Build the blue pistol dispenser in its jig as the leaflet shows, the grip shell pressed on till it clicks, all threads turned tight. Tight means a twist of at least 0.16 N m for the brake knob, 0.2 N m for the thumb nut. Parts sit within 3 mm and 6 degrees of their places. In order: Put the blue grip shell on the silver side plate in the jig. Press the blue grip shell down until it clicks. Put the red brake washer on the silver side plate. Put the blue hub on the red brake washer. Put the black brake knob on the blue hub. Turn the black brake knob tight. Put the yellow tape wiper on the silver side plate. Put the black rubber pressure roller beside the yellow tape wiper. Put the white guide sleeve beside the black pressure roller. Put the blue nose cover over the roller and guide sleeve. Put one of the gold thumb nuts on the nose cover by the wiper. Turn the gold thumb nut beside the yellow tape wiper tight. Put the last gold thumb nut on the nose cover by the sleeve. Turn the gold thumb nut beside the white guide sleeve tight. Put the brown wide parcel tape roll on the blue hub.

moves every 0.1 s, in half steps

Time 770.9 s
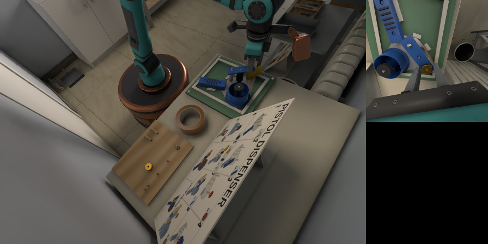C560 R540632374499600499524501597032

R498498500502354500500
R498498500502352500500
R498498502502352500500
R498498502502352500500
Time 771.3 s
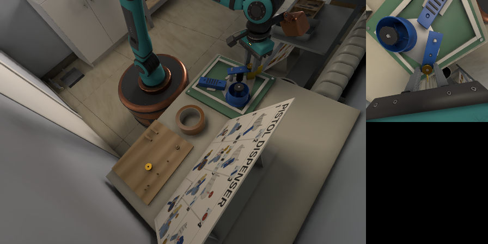C560 R540632374500600500445500583032

R498496500502354500500
R498496500502354500500
R500498500502354500500
R500498500500352500500
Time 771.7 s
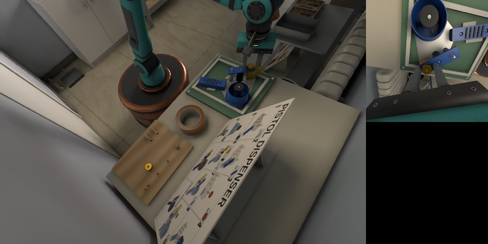C560 R540632374500600500401500516032

R498498500500352500500
R498498500500352502500
R498498502500378502500
R500498502500422502500
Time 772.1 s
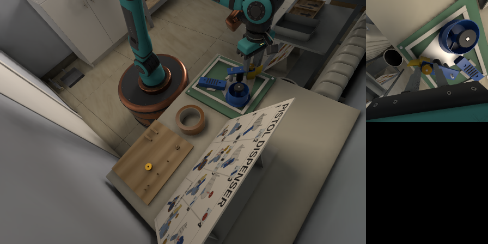C560 R540632374500600500418500442032

hold
R498496500
R498496500500498500468
hold
hold
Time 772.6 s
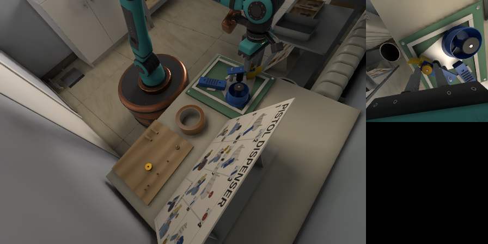C560 R540632374500600500424500435032

hold
hold
hold
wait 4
R498498500500544500500
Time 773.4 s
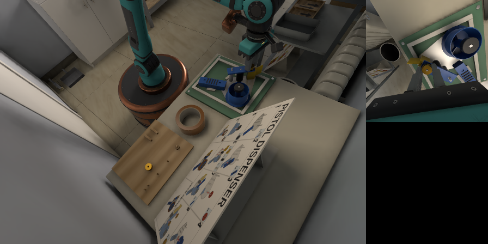C560 R540632374500600500424500435024

R498498500500588500500
R498498500500624500500
R498498502500636500500
R498498502498638500500
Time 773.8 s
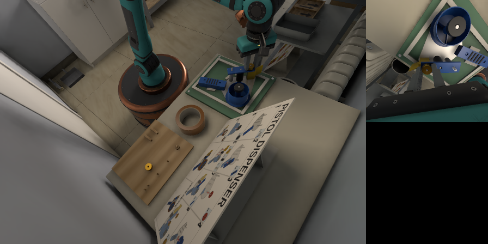C560 R540632374500600500401500485024

R498498502498640500500
R498498500498640500500
R498498500498640500500
R498498500498640500500
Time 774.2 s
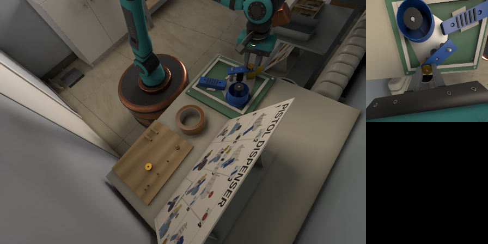C560 R540632374499600500420499560024

R498498500498640500500
R498498500498640498500
R498500500498640498500
R498500500498640500500
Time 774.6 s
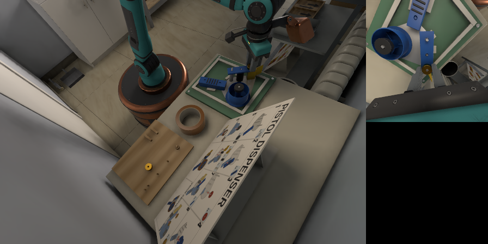C560 R540632374500600501486499599024

R498500500498638500500
R498500500498638500500
R498500500498640500500
R498500500496640501500
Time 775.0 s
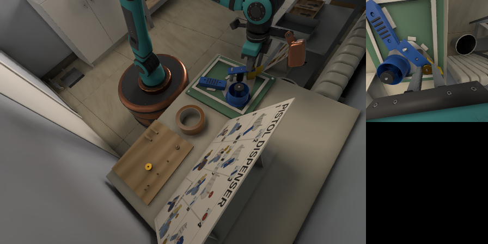C560 R540632374500600501560499580024

R498500500496636503500
R498500500498610502500
R498500500498580502500
R498498500498556502500
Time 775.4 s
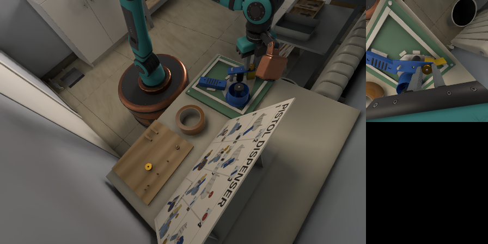C560 R540632374501600500597499526024

R498498500498546502500
R498498500498544502500
R498498500498544502500
R498498500500544502500
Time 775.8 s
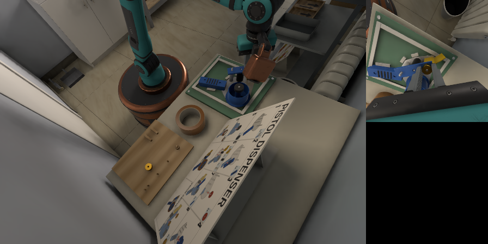C560 R540632374500600500600500501024

R498498500500542500500
R498498500500534500500
R496498501500526500500
R496498501500520500500
